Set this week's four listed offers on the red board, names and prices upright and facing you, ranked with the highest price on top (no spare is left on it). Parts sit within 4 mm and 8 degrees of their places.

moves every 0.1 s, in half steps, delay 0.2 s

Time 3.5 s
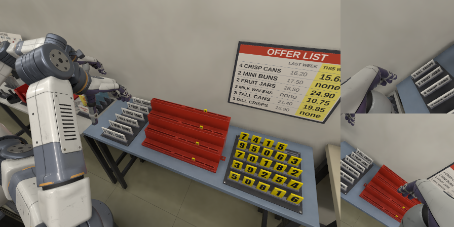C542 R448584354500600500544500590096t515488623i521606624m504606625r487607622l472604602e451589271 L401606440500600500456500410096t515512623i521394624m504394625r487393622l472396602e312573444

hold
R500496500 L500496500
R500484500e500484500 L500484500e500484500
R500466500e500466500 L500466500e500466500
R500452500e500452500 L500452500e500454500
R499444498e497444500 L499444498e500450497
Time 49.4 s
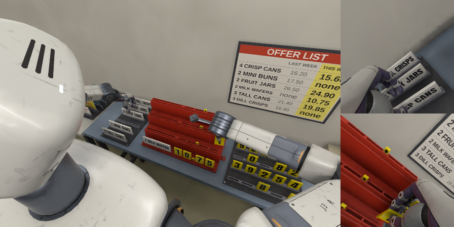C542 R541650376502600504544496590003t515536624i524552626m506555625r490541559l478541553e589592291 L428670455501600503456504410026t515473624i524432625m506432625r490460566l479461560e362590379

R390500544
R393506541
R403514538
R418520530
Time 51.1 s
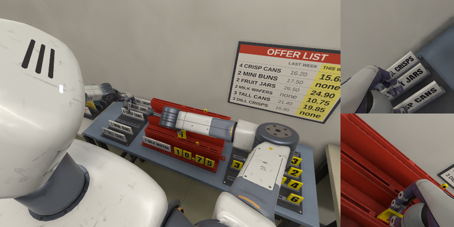C542 R503654391501600505546495589002t515536624i524552626m506554625r490542559l479541553e563599324 L428670455501600503456504410026t515473624i524432625m506432625r490460566l479461560e362590378

R500506500
R500508500
R500512500
R500516500
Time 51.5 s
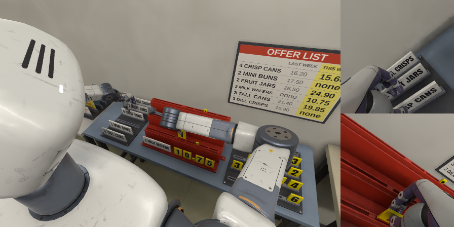C542 R504655391498600506552496585002t515536624i524552626m506554624r490542559l479541553e563601324 L428670455501600503456504410026t515473624i524432625m506432625r490460566l479461560e362590378

R500516500
R500512500
R500506500
hold
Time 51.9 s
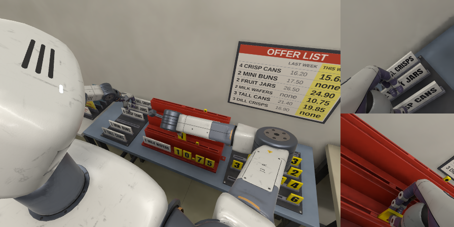C542 R503658391498600506552496586002t515536624i524552626m506554624r490542559l479541553e563602324 L428670455501600503456504410026t515473624i524432625m506432625r490460566l479461560e362590378

hold
Rt501503500i500498500m500499500
R499498498t500501500i500499500m500499500
R500494497t500498500i500502500m500502500
R499488496t500496500i500505500m500504500
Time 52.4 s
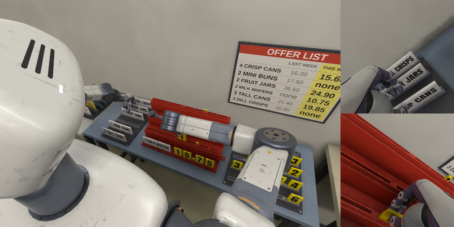C542 R503659391498600506552496585003t515535624i524553626m507554625r490542559l479541553e563603324 L428670455501600503456504410026t515473624i524432625m506432625r490460566l479461560e362590378

R499474493t500490499i500515499m500512500r500500502l500500501
R504462489t500490500r500500503l500499504
R524470479t500495500r500501503
R549486469m500503500r500500502l500500503
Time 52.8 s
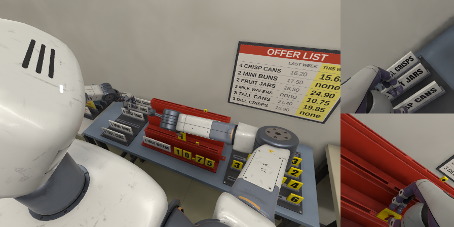C542 R503655390498600506552496585017t515529624i524561626m507562625r490542560l478541554e563601324 L428670455501600503456504410026t515473624i524432625m506432625r490460566l479461560e362590378

R574500458499498498500i499501500r500500502l500500502
R589506450
R597510447499498498500r500500502
R597512447499498498500
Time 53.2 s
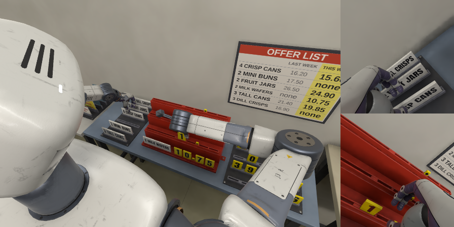C542 R515652383499600506551495586026t515526624i524568625m507567625r490542563l478540558e572598317 L428670455502600503456504410026t515473624i524432625m506432625r490460566l479461560e362590378

R596514450499496498500r500499501l501499501
R595516451r500499501
R598516451497498500500
R597516454499496498500r500499501
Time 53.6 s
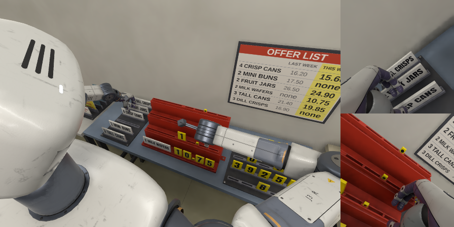C542 R535655372500600506549495587026t515526624i523568625m507567625r490541565l479540559e586596298 L428670455502600503456504410026t515473624i524432625m506432625r490460566l479461560e362590378

R599516456499496498500
R597516454499498498500
R599516456499498498500
R597516457
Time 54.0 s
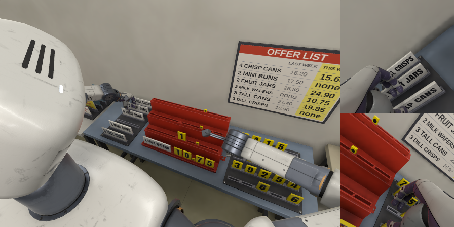C542 R556658362500600504547496588026t515526624i523568625m507567625r490540566l479539559e594593276 L428670455502600503456504410026t515473624i524432625m506432625r490460566l479461560e362590378

R600518457499498498500
R599518456499496498500
R599520456
R599520456
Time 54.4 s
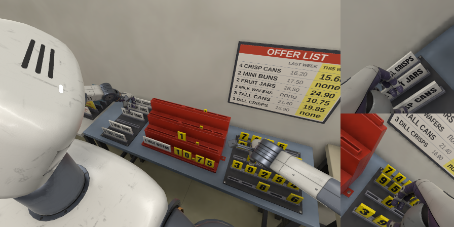C542 R576662353501600503546496589026t515526624i523568625m507567625r490540566l479539559e596590257 L428670455502600503456504410026t515473624i524432625m506432625r490460566l479461560e362590378

R591522459
R578522465
R550524479
R527522488499500498500
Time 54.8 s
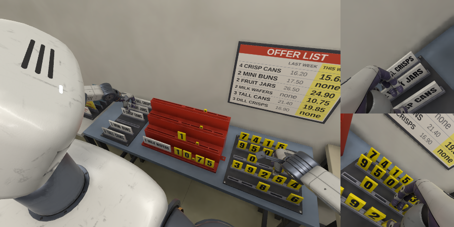C542 R596666344501600503545497589026t515526624i523568625m507567625r490540566l479539559e595588245 L428670455502600503456504410026t515473624i524432625m506432625r490460566l479461560e362590378

R509514495
hold
hold
hold
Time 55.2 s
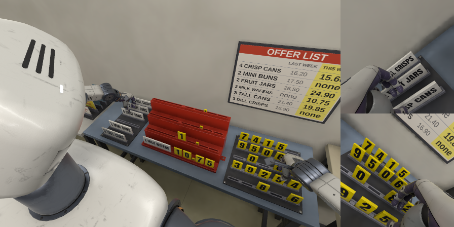C542 R601670341501600503544497589026t515526624i523568625m507567625r490540566l479539559e594588243 L428670455501600503456504410026t515473624i524432625m506432625r490460566l479461560e362590378

R501508502t500505500i500496500m500496500
R501518502
R500526500t500505500i500496500m500496500
R500528500t500504500i500496500m500496500
R500522500t500504500i500496500m500496500
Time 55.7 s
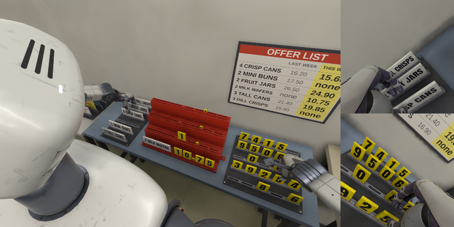C542 R601672342502600503545497589020t515529624i523565625m507564625r490540566l479539559e594588243 L428670455501600503456504410026t515473624i524432625m506432625r490460566l479461560e362590378

R500514500t500504500i500496500m500496500
R500506500t500504500i500496500m500496500
Rt500504500i500496500m500496500
Rt500505500i500496500m500496500
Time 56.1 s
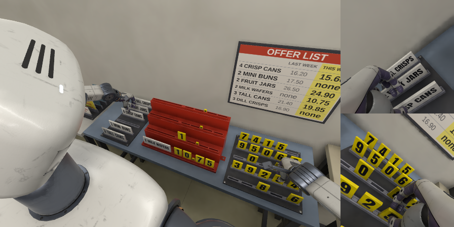C542 R601676341502600503545497589011t515534624i523560625m507560625r490540566l479539559e594590245 L428670455501600503456504410026t515473624i524432625m506432625r490460566l479461560e362590379

Rt500505500i500495500m500495500
Rt499500500i500495500m499500500
R500498500t500503499i500499500m499499500
R500488500t500508497i499499499m499498498r500500498l500500499
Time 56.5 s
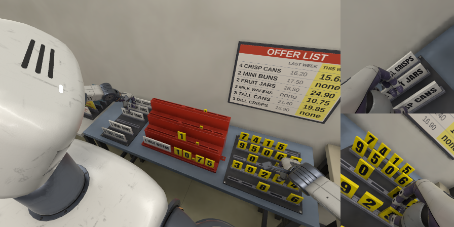C542 R601677341502600503545497589004t515537625i524556626m507556626r490540566l479539559e594590245 L428670455501600503456504410026t515473624i524432625m506432625r490460566l479461560e362590379

R500474500t501509497r500500497l500500497
R500448500i499497499m500496499
R498430501r500500497
R490432506m500496499r500500497l501501498
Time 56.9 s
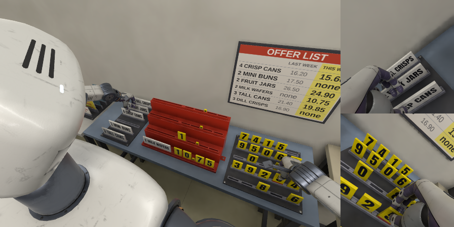C542 R601674342502600503545497589003t515538624i523556626m506556625r490540564l479539558e594589244 L428670455501600503456504410026t515473624i524432625m506432625r490460566l479461560e362590378

R476444512
R448462526
R422474540r499501498l500501498e510498539
R402480549
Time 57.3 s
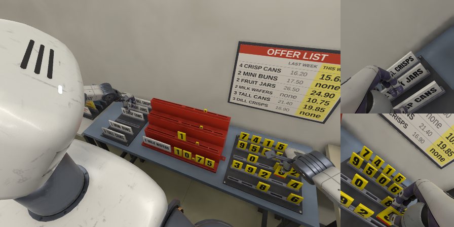C542 R599661343502600503545497589002t515538624i523556626m506555626r490540561l479540555e594586241 L428670455502600503456504410026t515473624i524432625m506432625r490460566l479461560e362590378

R398480553
R395484552
R395486552
R395486552
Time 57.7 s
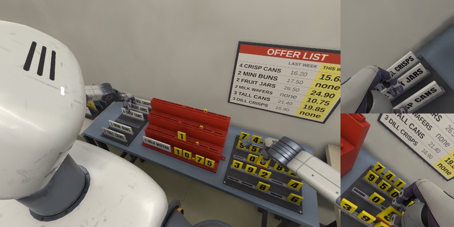C542 R580656352502600503545497589002t515538624i523556626m506555626r490541559l479541554e596587252 L428670455501600503456504410026t515473624i524432625m506432625r490460566l479461560e362590378

R395486552501498502500e487506605
R395486552e480504609
R397484551
R395486552
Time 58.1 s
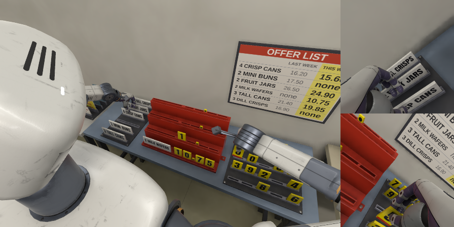C542 R558653363501600503544496590002t515538624i523556626m506555626r490541559l479541553e595590272 L428670455501600503456504410026t515473624i524432625m506432625r490460566l479461560e362590378

R396486554
R395490552
R397496551502500499500
R407510545
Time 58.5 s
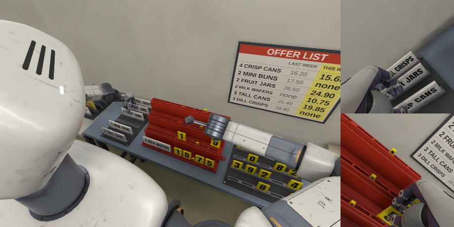C542 R537650374501600504544496590002t515538624i523556626m506555626r490541559l479541553e588592295 L428670455501600503456504410026t515473624i524432625m506432625r490460566l479461560e362590378

R420522539
R451526526
R476524512
R494516502
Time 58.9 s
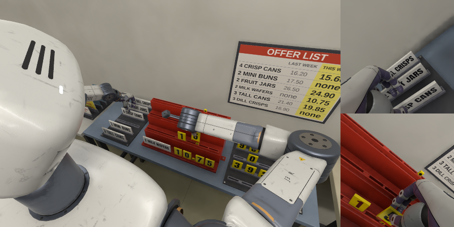C542 R517651384502600504544496590002t515538624i523556626m506555626r490541559l479541553e575595314 L427670455501600503456504410026t515473624i524432625m506432625r490460566l479461560e362590378

hold
Rt500506498i500496498r500501500
R500500500
hold
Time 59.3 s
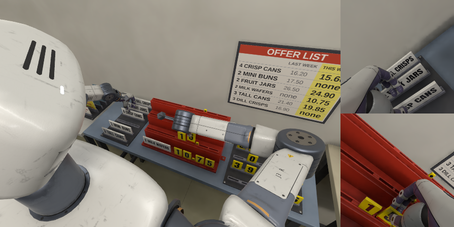C542 R514655386502600504544495590002t515538624i523556626m506555626r490541559l479541553e572597317 L428670455501600503456504410026t515473624i524432625m506432625r490460566l479461560e362590378

R499500498503498497500
R499500498510492494500
R497502497512490492500
R499504498
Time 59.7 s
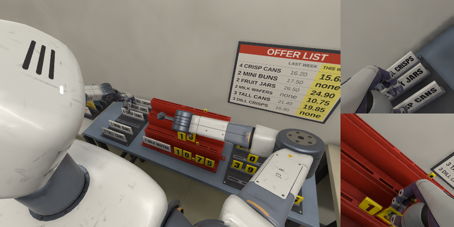C542 R514655386502600505544494590002t515538624i524555625m506555626r490542559l479541553e572597317 L428670455501600503456504410026t515473624i524432625m506432625r490460566l479461560e362590378

R500506500
R501508502
R500512500
R500514500
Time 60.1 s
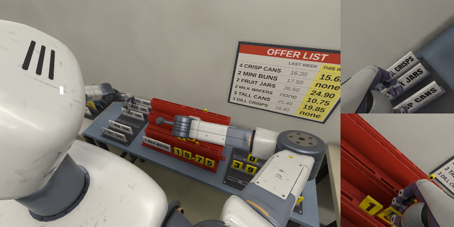C542 R514655386505599510539488591002t515538624i524555625m506555626r490542559l479541553e573598316 L428670455501600503456504410026t515473624i524432625m506432625r490460566l479461560e362590378

R499516498
R499520498
R500516500
hold
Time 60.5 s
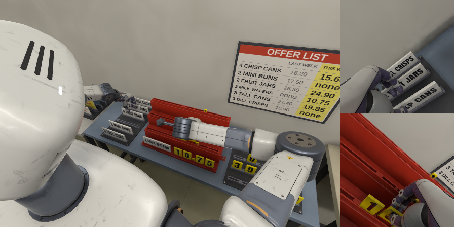C542 R514657385505599511539488591002t515538624i524555625m506555625r490542559l479541553e573599316 L428670455502600503456504410026t515473624i524432625m506432625r490460566l479461560e362590378

hold
hold
R500494500
R501488502
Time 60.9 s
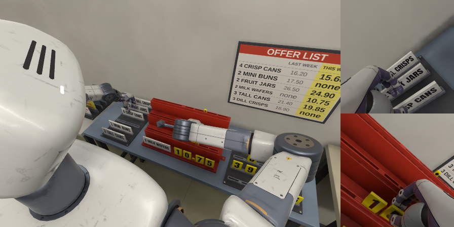C542 R514659385505599510539488591002t515538624i524555625m506555626r490542559l479541553e572600316 L428670455501600503456504410026t515473624i524432625m506432625r490460566l479461560e362590378

R500484500501504502500
R500486497501506504500
R499490498
R500496500501502502500
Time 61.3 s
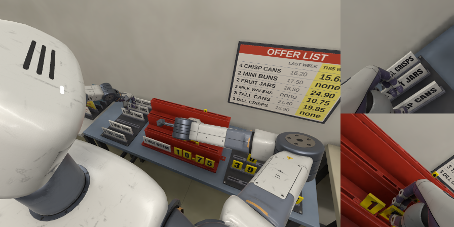C542 R514657385505599511540488591002t515538624i524555625m506555626r490542559l479541553e573599316 L428670455501600503456504410026t515473624i524432625m506432625r490460566l479461560e362590378

hold
hold
hold
R501506502494500502500
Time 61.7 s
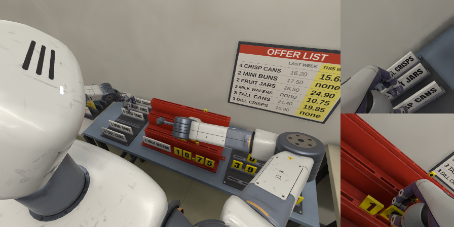C542 R514656385504599511542488590002t515538624i524555625m506555626r490542559l479541553e573599315 L428670455501600503456504410026t515473624i524432625m506432625r490460566l479461560e362590378

R501510504490502503500
R501512504491502502500
R501512502t502507499m500496498
R502514499
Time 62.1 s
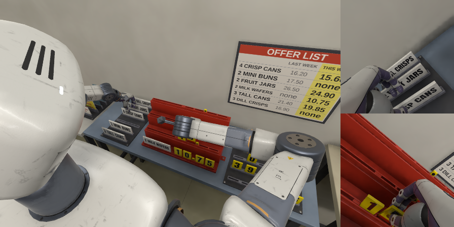C542 R514657385502600508543492590002t515538624i524555625m506555626r490542559l479541553e573599316 L428670455501600503456504410026t515473624i524432625m506432625r490460566l479461560e362590378

R500514500
R500514500
R500512500
hold
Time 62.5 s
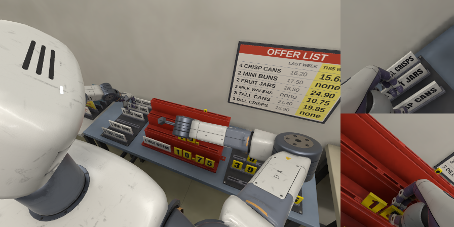C542 R514660386502600506543494590002t516538625i524555625m506555626r490542559l479541553e572600316 L428670455501600503456504410026t515473624i524432625m506432625r490460566l479461560e362590378

hold
R500500500t501505498i499498499m500497498
R499498498t500502500i500499500m500499500
R497492497t500499500i500501500m500501500
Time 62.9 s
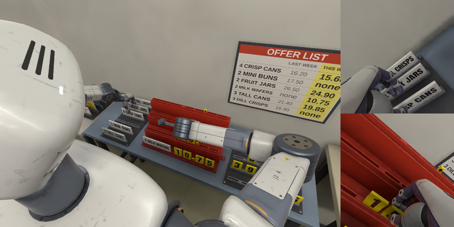C542 R514661385502600506543493590002t516538625i524555625m506555626r490542559l479541553e572601316 L428670455501600503456504410026t515473624i524432625m506432625r490460566l479461560e362590378

R498484494t500497500i500503500m500503500
R499466493t500495500i500505500m500505500
R504452492t500487499i500512500m500512499r500499503l500499502
R528454487t500490499i500509500m500510499r500498503
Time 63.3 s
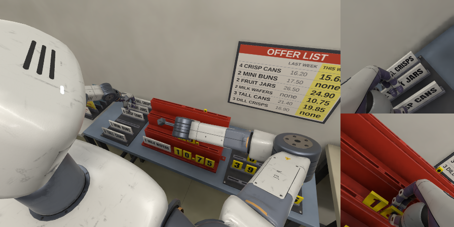C542 R513660385502600506543494590005t515536625i524557625m506557626r490542559l479541553e572600316 L428670455501600503456504410026t515473624i524432625m506432625r490460566l479461560e362590378

R556466479m500506500r500498504
R586476474t500499499r500499503l500500502
R603484470
R613490469r500500502
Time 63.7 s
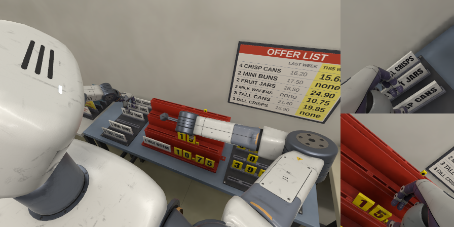C542 R519651382502600506543493590026t515526624i524567625m507567625r490540562l478540555e577595311 L427670455502600503456504410026t515473624i524432625m506432625r490460566l479461560e362590378

R613496472498500501500t499500501l500500502
R614502477r500500502
R614510479r500501501
R614520482497502500500
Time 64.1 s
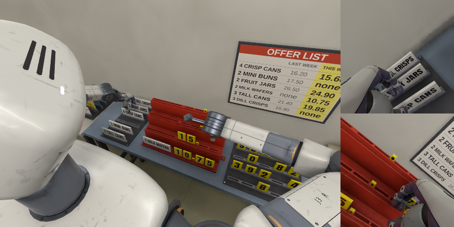C542 R542649376502600506543494590026t515526624i524567625m507567626r490539565l478540557e589590292 L428670455502600503456504410026t515473624i524432625m506432625r490460566l479461560e362590378

R615526487
R613530491l501499501
R611532492
R611532492
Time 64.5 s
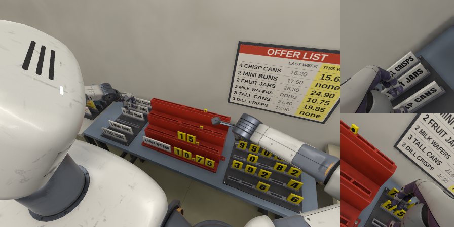C542 R565652372502600504544496590026t515526625i524567625m507567626r490540566l478540558e594589276 L428670455502600503456504410026t515473624i524432625m506432625r490460566l479461560e362590378

R611532492
R611534492499502498500
R610534493
R603534494500500500500e500500500
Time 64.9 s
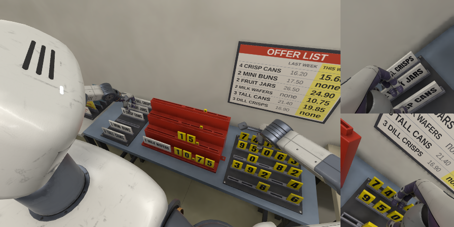C542 R589659370501600504544496590026t515526625i524567625m507567626r490540566l479539559e595590268 L428670455502600503456504410026t515473624i524432625m506432625r490460566l479461560e362590378

R591536493
R563532497
R531528497
R510514499
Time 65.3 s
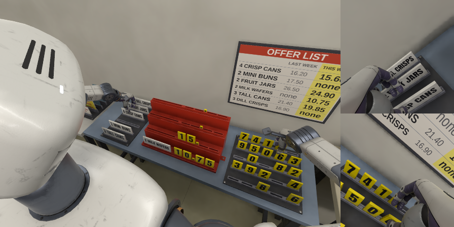C542 R610666369501600503544497590026t515526625i524567625m507567626r490540566l479539559e595590267 L428670455501600503456504410026t515473624i524432625m506432625r490460566l479461560e362590378

hold
hold
R498508501t500506500i500496501m500494500
R498520501
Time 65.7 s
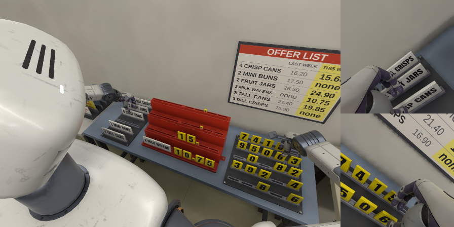C542 R614670368501600503544496590026t515526625i524567625m507567626r490540566l479539559e595592268 L428670455501600503456504410026t515473624i524432625m506432625r490460566l479461560e362590378

R498528501t500506500i500495500m500494500
R500528500t500506500i500493500m500494500
R500522500t500506500i500493500m500494500
R500512500t500506500i500494500m500494500
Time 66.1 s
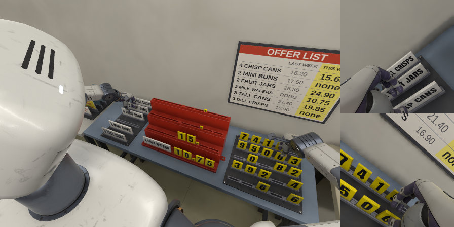C542 R614673369501600503544496590016t515532625i524564626m507562626r490540566l479539559e595593269 L428670455501600503456504410026t515473624i524432625m506432625r490460566l479461560e362590378

Rt500506499i500493499m500494499
R500502500i500493499m500496499
Rt500505498i499497499
Rt501508497m499498498r500500497l500500498
